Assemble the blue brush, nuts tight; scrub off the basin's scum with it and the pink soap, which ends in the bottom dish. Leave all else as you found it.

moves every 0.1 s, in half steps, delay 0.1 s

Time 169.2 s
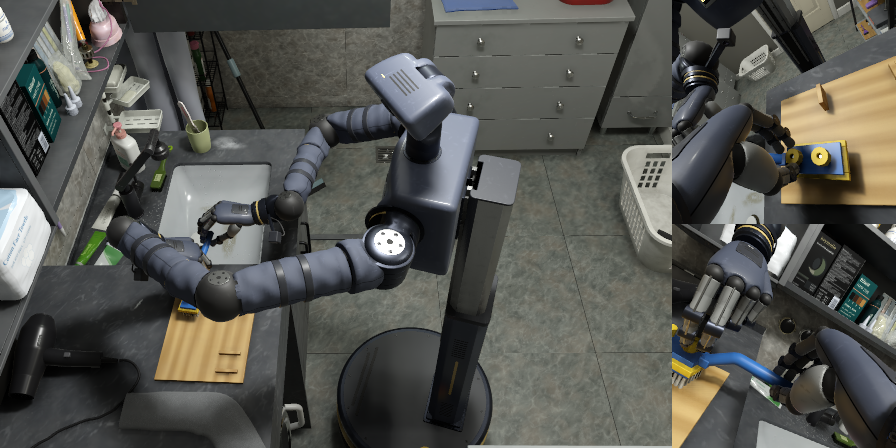C550 R410807499436576486423436506011t515533625i522559625m504559625r487558622l472556610e483795582 L404807469499600499408499461019t515470624i524436625m506435625r490458558l478459553e438746417

L501500498500384500500i500499500r500500504l500501503e555492403
L503500499502384501500t500501501l500500503
L502498501502384501500r500500502l500500502
L502498501502392501500r500500502e561490430
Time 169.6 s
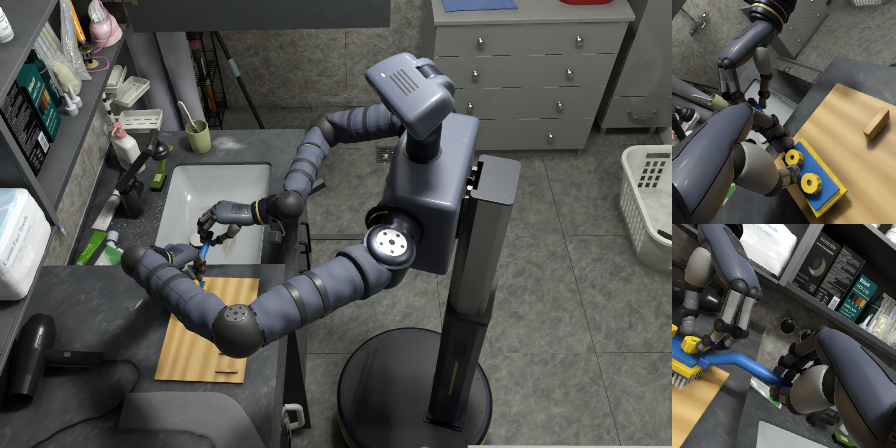C550 R410807499436576486423436506011t515533625i522559625m504559625r487558622l472556610e483794582 L404807469500600499470499405022t515472624i524435625m507434625r490459562l478460557e448745397

L501498503502408501500r500500502
L501500503502418501500r500500502l501500501e537476468
L499500502501424503500
L502500501501432503500r500501501
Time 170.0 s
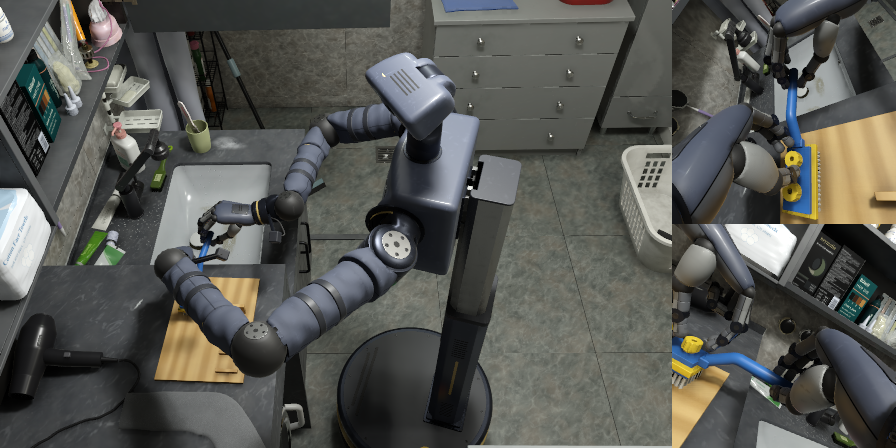C550 R410807499436576486423436506011t515533625i522559625m504559625r487558622l472556610e483794582 L404807469500600500536500407022t515472625i524435625m507434625r490459565l478460559e458742386

L504500501500436500500e509500493
L502500501501434498500e502518494
L498500499500428500500e494530498
L497500501500424500500e481534510
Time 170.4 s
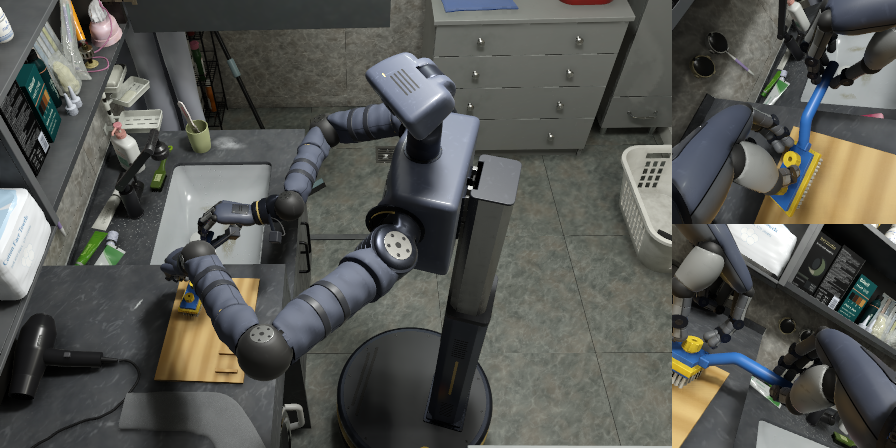C550 R410807499436576486423436506011t515533625i522559625m504559625r487558622l472556610e483795582 L405807469500600500576500434023t515472625i524435625m507434625r490460566l479460559e461741384

L497502501500418500500e468536525
L499506502500404500500
L499510502500404500500t500495500i500504500m500506500
L499506502497438501500
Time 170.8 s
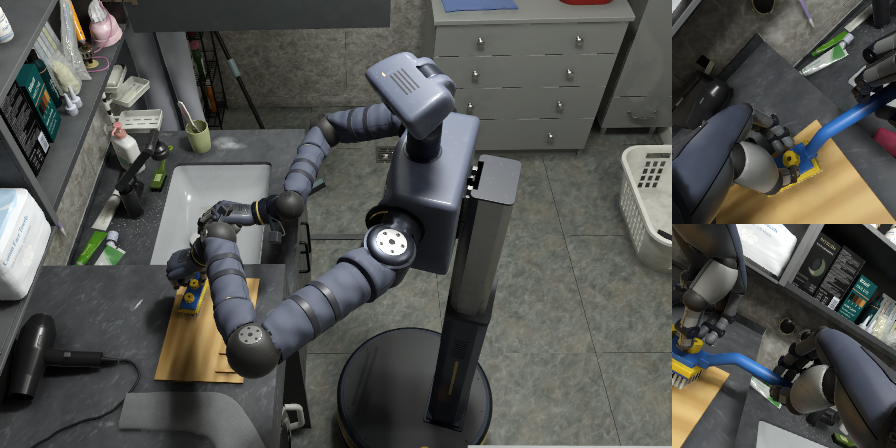C550 R410807499436576487423436506011t515533625i522559625m504559625r487558622l472556610e483794582 L404808469500600501600500493022t515472625i524435625m507434625r490460566l479460559e455747389

Li500504500
Lt500494498i500500499m500501499
L501502498501510498500t501488496i499502499m499504497r500500498l500500498
L500502500501550498500t501486496i499503499m499505497r500500497
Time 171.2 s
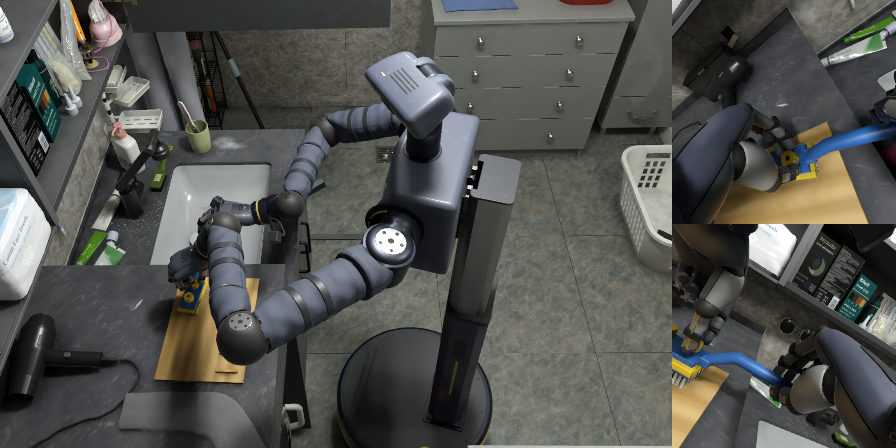C550 R410807499436576486423436506011t515534625i522559625m504559625r487558622l472556610e483794582 L404808469499600500599501510016t515469625i524438625m507437626r490460566l479460559e450747394

L500500500500588500500t501487496i499504499m499508497l501500497e548510447
L501498498500596500500t501484494i499506498m500510496r500500497e550500448
L501498498502588501500r500500497l501499498
L500498500502582501500t499485495i499507498m500510496l500500498
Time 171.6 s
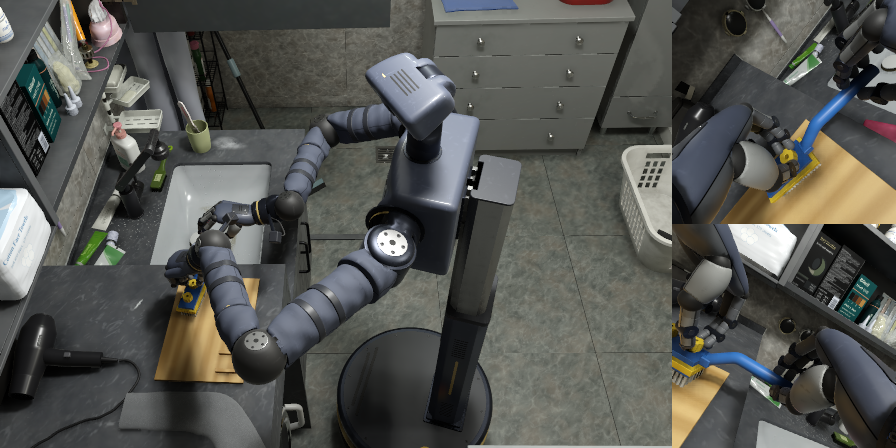C550 R411807499436576486423436506011t516534625i522559625m504559625r487557622l472556610e483795582 L405808469501600499589499455012t517466624i523439624m506437625r490460562l479460556e458748386

L499498502502578501500t498485495r500500497l500500498
L499498502502576501500t498484495l500500498
L499498502502576501500
L500498500502580501500t498485495m500509497r500499498l500499498
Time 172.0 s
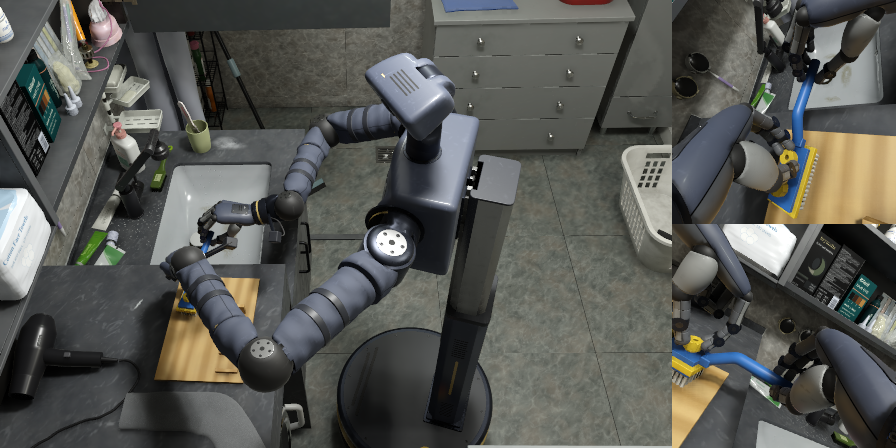C550 R410807499436576487423436506011t516534625i522559625m504559625r487557622l472556610e483795582 L404808469500600500550499414012t517466624i523440624m506438625r490460559l479460553e461749383

Rt502519494i499486494m501499500r500496498 L500498500502586501500t498486495i500504498m500508497r500499498
L501498503500592500500t497487496i500504499m500507497l500499498
L501500503500604500500t497488496i500503499r500499499
Rr501498499 L501500503500614500500t497489496r500499499l500499499
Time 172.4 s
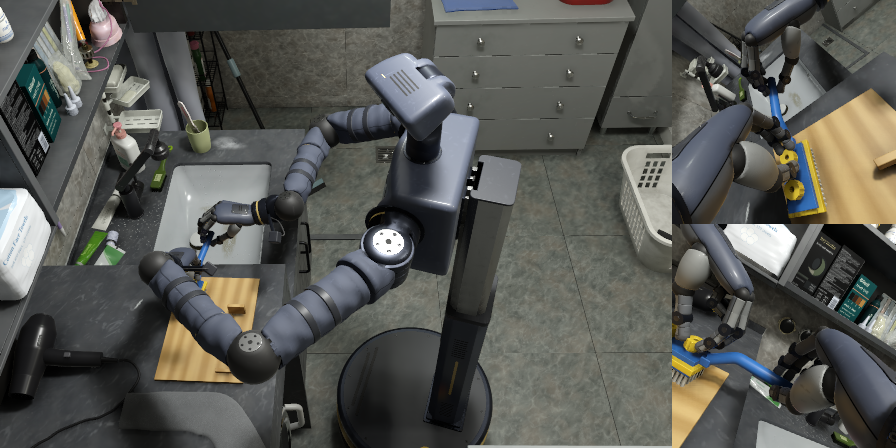C550 R410807499436576487423436506011t516533625i522559625m504559625r487556622l472556610e483795582 L404808468500600499488499401013t516467624i523440624m506438625r490459557l478459551e455752388

L501500503500618500500i499502499m500506497e437504588
L503500503500618500500m500506498r500499499
L503498503500618500500t497487496m500506498r500499499
L503498503497618501500t497484495i500504499m500507497e456492597
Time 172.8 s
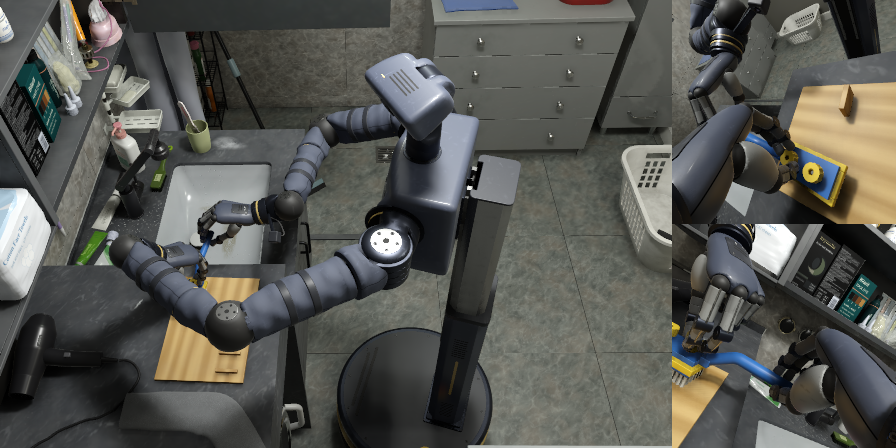C550 R410807499436576487423436506011t516533625i522559625m504559625r487557622l472556610e483795582 L404809468500600501417500444013t516468624i523440624m506438625r490458556l478458551e443754405

L501498503497618501500m500508497
L501498503497618501500e477464577
L501500503497618501500t497486496e485446567
L499498502497602501500e491454550
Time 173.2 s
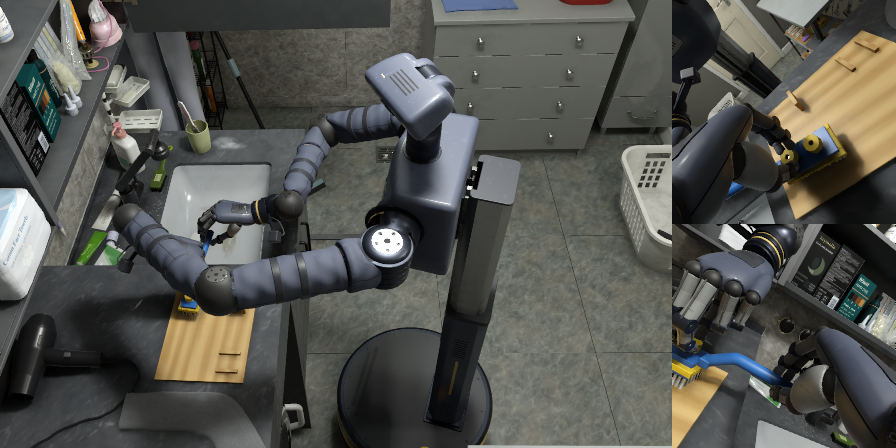C550 R410807499436576487423436506011t515533625i522558625m504560625r487558622l472556610e483795582 L404808469500600502403499526013t516466624i524440624m507438626r490457556l478458551e436751423

L502498501496558501500t496489497i499504499m499507497
Lt496490497i499503499m499506497
Lt496492497i499503499
Lt496494498i499502499m500505498
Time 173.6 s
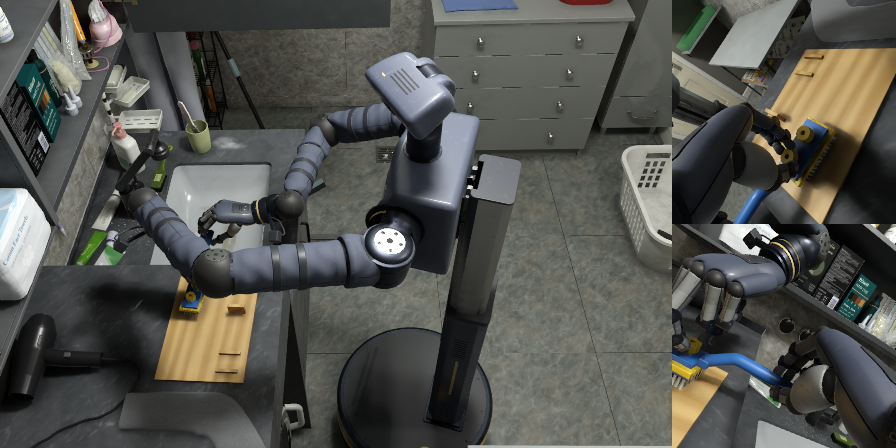C550 R410807499436576487423436506011t515533625i522558625m504560625r487558622l472556610e483794582 L405808469500600500419500558013t516466624i524439625m506437626r490457556l478458551e435746429

Lm500507497
Lt496493498i499503499
Lt498495498i500502499m500505498
Lt500499500i500501500m500501500
Lt500501500i500499500m500499500
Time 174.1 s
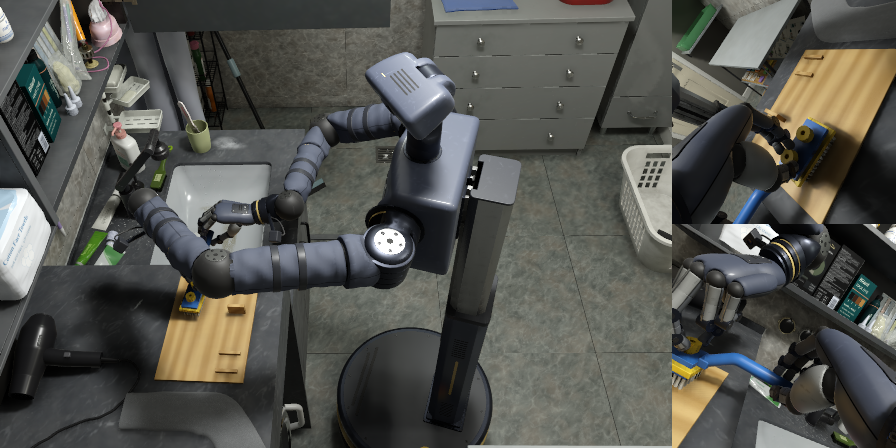C550 R410807499436576487423436506011t515533625i522558625m504560625r487558622l472556610e483794582 L405808469500600500419500558014t516467624i523439625m506437626r490457556l478458551e435746429

Lt500503500i500497500m500497500
Lt499503500i500497500m500497500
hold
Li500499500
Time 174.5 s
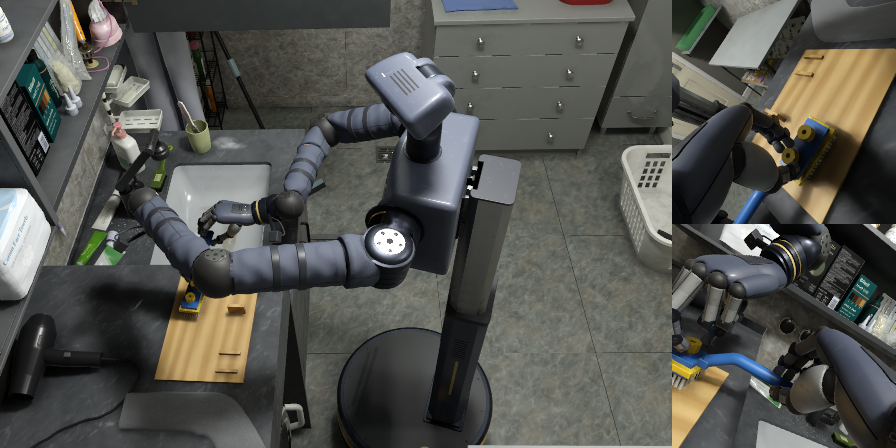C550 R410807499436576486423436506011t515533625i522558625m504560625r487558622l472556610e483794582 L405808469500600500419500558019t516469624i524436625m506434626r490457556l478458551e435746429

hold
L498498499500482500500
L500492500500438500500t500502500i500501500m500501500r500502502l500501501e503502484
L501490498500400500500r500503503e509506463
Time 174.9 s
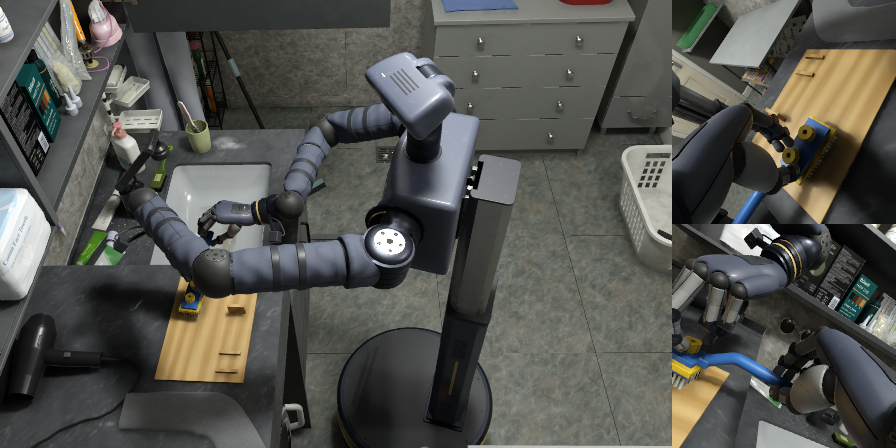C550 R410807499436576486423436506011t516533625i522559625m504560625r487558622l472556610e483794582 L404808469500600500416500554021t516470624i524435625m507433626r490457556l478458551e435746429

L501494498500386500500r500502503e513510445
L501498498500384500500i500499501r500499504l501502505
L501498498502384501500r500499504e530504415
L501500498502382501500m500500499r500501504l501501503
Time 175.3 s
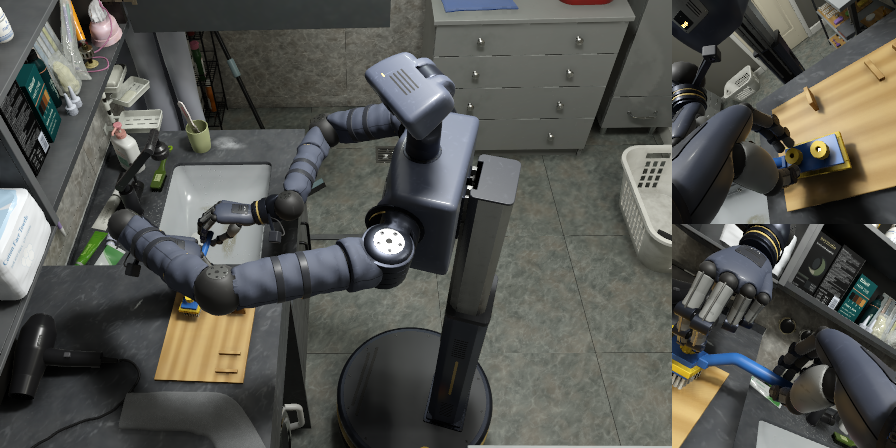C550 R410807499436576486423436506011t516533625i522559625m504560625r487558622l472556610e483794582 L404807469500600499402499479022t516472624i524436625m506434626r490460559l478460553e437747418

L500498500502382501500r500502503l500500502e551492403
L502498501502382501500t499500500r500501503l500500502
L502498501502382501500
Rt503519493m500498499 L503500499502388501500l500500502e563490424
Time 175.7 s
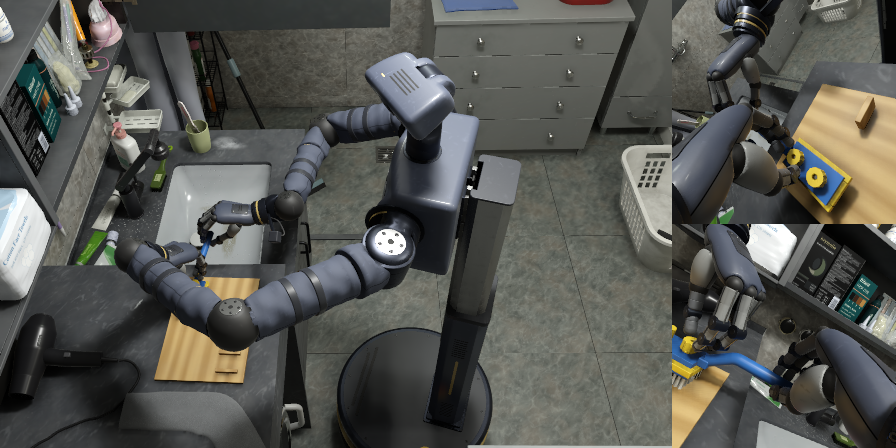C550 R410807499436576486423436505011t516533625i522559625m504560625r487558622l472556610e483794582 L404807469500600499452499412023t515472624i524434626m506434625r490461564l478461557e447746399

L502498501502404501500r500499501
L501498503502416501500l501500502
L499500502502422501500
L499500502502428501500
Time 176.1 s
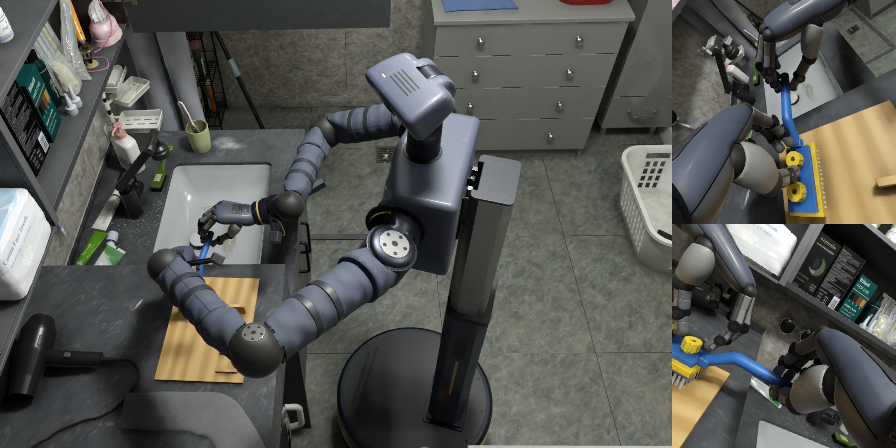C550 R411807499436576486423436505011t516533625i522559625m504559625r487558622l472556610e483795582 L404807469500600499523499403023t515472624i524435626m506434625r490460565l478461559e458744386

L502500501500432500500
L504500501500432500500e507506492
L501500503500428500500e497526497
L497500501500422500500e485538505
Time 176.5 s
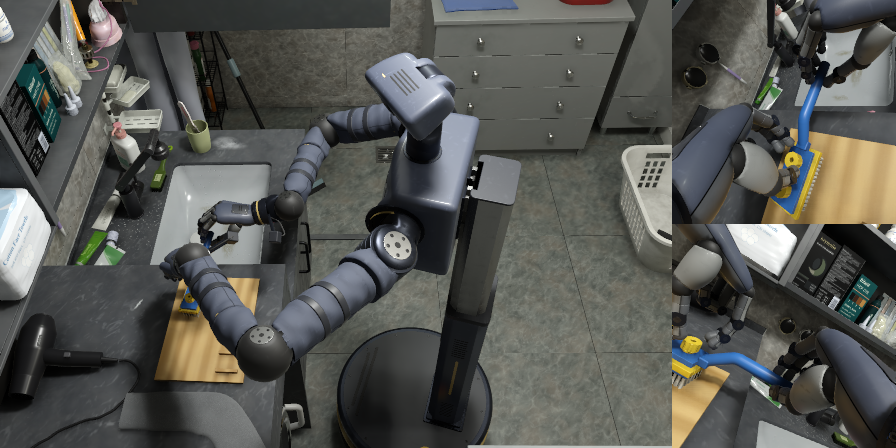C550 R410807499436576486423436505011t516533625i522559625m504559625r487558622l472556610e483795582 L405807469500600500568500427023t515472624i524435626m506434625r490460566l479461560e461743384

L497500501500418500500e471538522
L498506499498406499500
L499510502498400499500t500496500i500505500m500503500
L499506502499430502500t500495500m500504500
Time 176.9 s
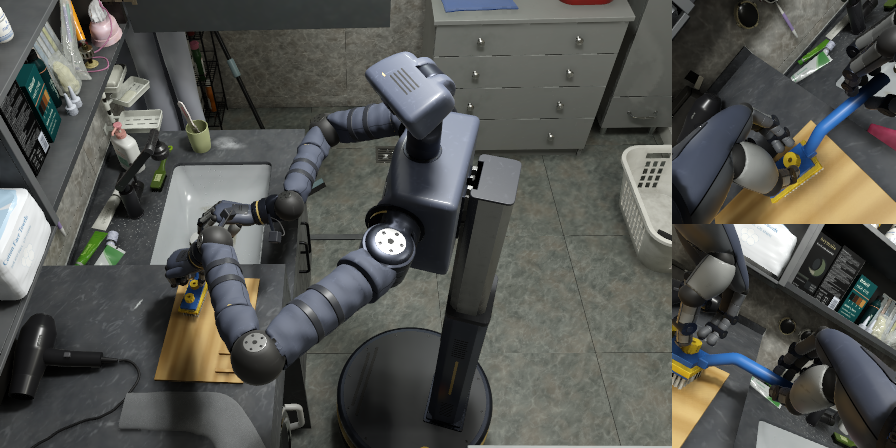C550 R410806499436576487423436505011t516533625i522559625m504559625r487558622l472556610e483794582 L404807469501600500598499480023t515472624i524435626m506434625r490460566l479461560e456749388

Lm500504501
L501502498498494499500t500498499i500502499m499500500
Lt501493498i499504499m500502499r500500499l500500499
Rt501519493m500498499 Lt501487496i499506498m500505497r500500497l500500497
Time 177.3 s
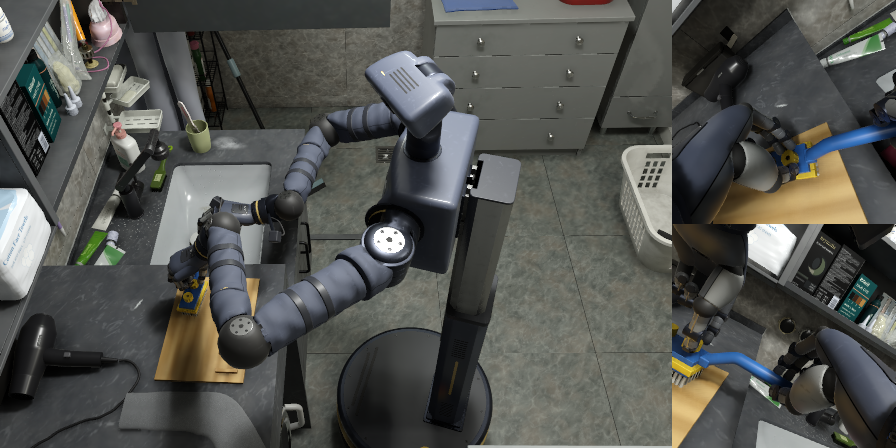C550 R410807499436576486423436506011t516533625i522559625m504559625r487557622l472556610e483794582 L404808469500600500599500511016t515469625i524439626m506437626r490460566l479461560e451749394

L499500502500506500500t501485495i499507498m500507497
L499500502500542500500t501490497i499505498m500505498r500500497
L500500500500582500500t501492497r500500497l501500497
L503500497500596500500t500491497e549504450
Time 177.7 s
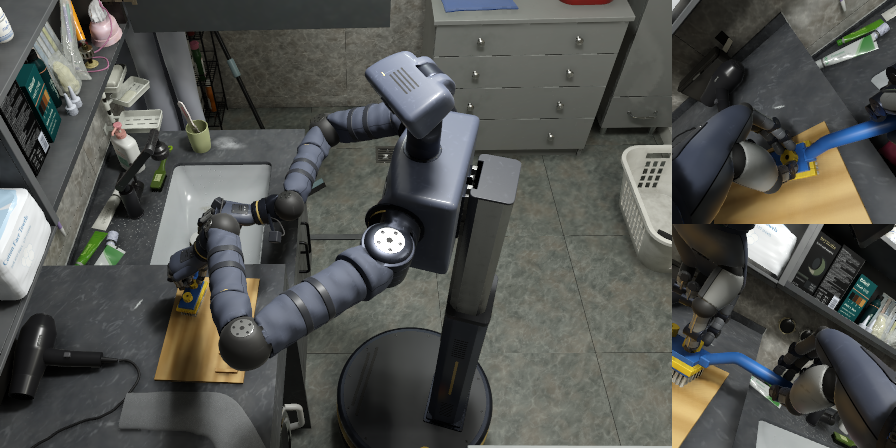C550 R410807499436576486423436506011t516533625i522559625m504559625r488557622l472556610e483794582 L404808469500600500600500499013t515467624i524440625m506437625r491460563l479461557e452750391

L503500497502590501500t500489497i499506498m499506498r499500497
L500498500502582501500t501485495i499508497m499507497r499500497l500500498
L497498501502578501500t501483494i499509497m499508496l500500498
L497498501502576501500r500499497l500499498
